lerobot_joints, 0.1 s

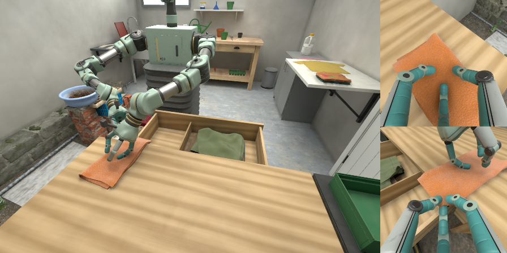R joints 64 42 -88 104 -150 30 -33, 582 -57 869, 55 64 -53, 48 -77 -42, 9, tips 0 -12 148, 11 6 148, -12 6 148. L joints 83 8 -101 49 -94 43 -78, 738 -23 885, 45 -45 -77, -34 -88 32, 40, tips 0 28 146, 24 -14 146, -24 -14 147. Torso joints 359. Base. Camera 1144 382 1358, -80 -19 -57, -24 97 1
{"right_j1.pos": 64.1, "right_j2.pos": 42.1, "right_j3.pos": -87.9, "right_j4.pos": 104.3, "right_j5.pos": -149.6, "right_j6.pos": 30.2, "right_j7.pos": -33.4, "right_grip.pos": 6, "right_thumb_x.pos": 0.0, "right_thumb_y.pos": -11.7, "right_thumb_z.pos": 147.6, "right_index_x.pos": 11.5, "right_index_y.pos": 5.9, "right_index_z.pos": 148.4, "right_middle_x.pos": -11.5, "right_middle_y.pos": 5.8, "right_middle_z.pos": 148.4, "left_j1.pos": 82.9, "left_j2.pos": 8.2, "left_j3.pos": -100.5, "left_j4.pos": 48.6, "left_j5.pos": -94.3, "left_j6.pos": 42.9, "left_j7.pos": -78.0, "left_grip.pos": 28, "left_thumb_x.pos": 0.0, "left_thumb_y.pos": 28.0, "left_thumb_z.pos": 146.2, "left_index_x.pos": 23.9, "left_index_y.pos": -13.7, "left_index_z.pos": 146.4, "left_middle_x.pos": -24.1, "left_middle_y.pos": -13.9, "left_middle_z.pos": 146.6, "t1.pos": 358.7, "forward.pos": 0.0, "left.pos": 0.0, "turn_left.pos": 0.0}

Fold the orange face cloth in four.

{"right_j1.pos": 64.1, "right_j2.pos": 42.1, "right_j3.pos": -87.9, "right_j4.pos": 104.3, "right_j5.pos": -149.6, "right_j6.pos": 30.2, "right_j7.pos": -33.5, "right_grip.pos": 0, "right_thumb_x.pos": 0.0, "right_thumb_y.pos": -4.2, "right_thumb_z.pos": 146.6, "right_index_x.pos": 5.4, "right_index_y.pos": 3.4, "right_index_z.pos": 146.4, "right_middle_x.pos": -8.1, "right_middle_y.pos": 4.8, "right_middle_z.pos": 146.4, "left_j1.pos": 82.7, "left_j2.pos": 8.1, "left_j3.pos": -100.4, "left_j4.pos": 48.4, "left_j5.pos": -94.2, "left_j6.pos": 42.7, "left_j7.pos": -78.2, "left_grip.pos": 31, "left_thumb_x.pos": 0.0, "left_thumb_y.pos": 28.1, "left_thumb_z.pos": 146.2, "left_index_x.pos": 24.6, "left_index_y.pos": -14.3, "left_index_z.pos": 146.2, "left_middle_x.pos": -29.1, "left_middle_y.pos": -16.9, "left_middle_z.pos": 147.7, "t1.pos": 358.6, "forward.pos": 0.0, "left.pos": 0.0, "turn_left.pos": 0.0}
